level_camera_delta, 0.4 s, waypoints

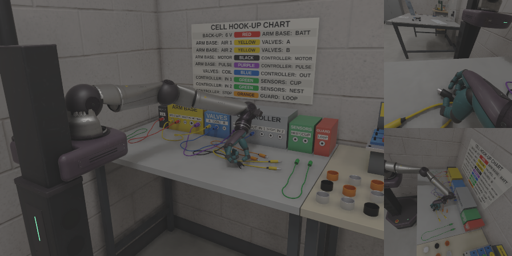R 171 494 1114, 21 87 -44, -90 0 -44, 12, tips 18 28 107, 17 67 108, 6 44 75, -10 41 66, -22 39 59. Base. Camera 509, -1 29 96, 100 4 0

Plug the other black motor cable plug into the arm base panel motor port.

R483515496500503500492t499504500i501492500m500500500r500500500l500500500 B500500500
